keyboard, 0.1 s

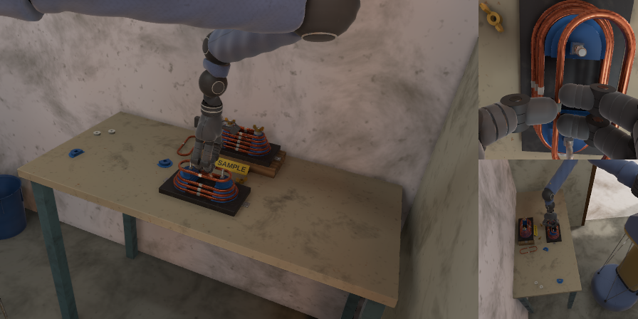R -40 614 985, 0 100 1, -37 1 -93, 0, tips 0 -12 158, 15 10 160, -15 10 160. Base. Camera 702, 4 51 86, 100 -9 0

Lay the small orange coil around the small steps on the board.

> d2 f1 w5 i4 l1
